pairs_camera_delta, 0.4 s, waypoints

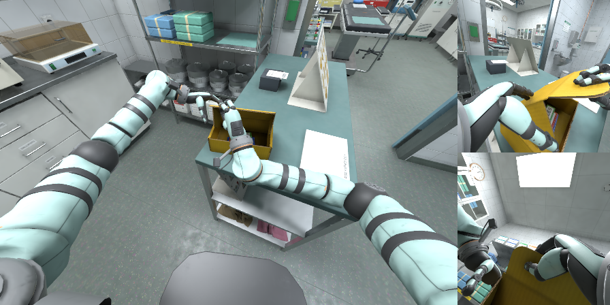R -19 -136 465, -35 -64 68, 0 -73 -68, 0, tips 15 36 102, 18 46 105, 3 43 105. L -45 -138 551, 60 80 9, -69 57 -45, 81, tips 12 10 103, 18 -90 104, 3 -91 106. Base. Camera 1345, -2 -62 -78

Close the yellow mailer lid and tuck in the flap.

R: position x=+2 y=-2 z=+5 rotation rx=+0.0 ry=+0.2 rz=+0.2 grip=+1 thumb thumb_x=-7 thumb_y=+18 thumb_z=-9 index index_x=-2 index_y=-20 index_z=-10 middle middle_x=+1 middle_y=-10 middle_z=-5 | L: position x=+0 y=+0 z=+4 rotation rx=-0.5 ry=-0.7 rz=+0.5 grip=-9 thumb thumb_x=+0 thumb_y=+0 thumb_z=+0 index index_x=+0 index_y=+1 index_z=+0 middle middle_x=-1 middle_y=+20 middle_z=+1 | base forward=+0 left=+0 turn_left=+0.0
